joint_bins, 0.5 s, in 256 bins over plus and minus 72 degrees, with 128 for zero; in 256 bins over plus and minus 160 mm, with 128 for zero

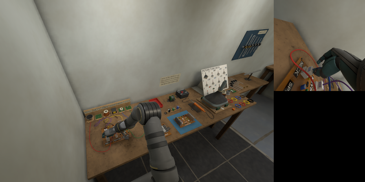R joints 11 54 12 101 -98 -51 12, 505 158 819, 31 36 -88, 1 93 38, 8, tips 11 26 104, 13 57 105, 6 36 62. Torso joints 556. Base. Camera 19 124 1544, 74 -31 -59, -39 -92 0

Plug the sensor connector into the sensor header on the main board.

128 126 128 129 128 128 129 68 130 125 128 128 128 128 128 128 128 128 128 128 128
